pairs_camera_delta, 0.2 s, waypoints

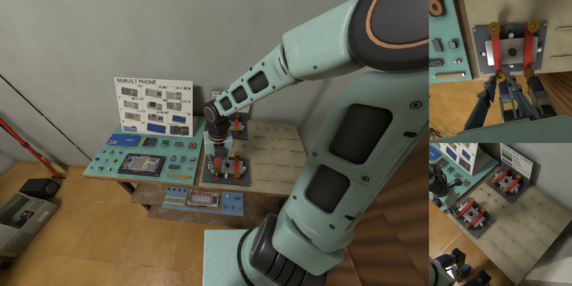R 14 104 628, 1 71 71, 100 -7 6, 26. Base. Head 0 49. Camera 638, 0 -66 -75

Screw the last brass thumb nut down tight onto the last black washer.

position x=-4 y=+4 z=+0 rotation rx=-0.2 ry=-0.4 rz=+0.0 grip=-26 | base forward=+0 left=-1 turn_left=+0.0 | head pan=+0.0 tilt=-0.2
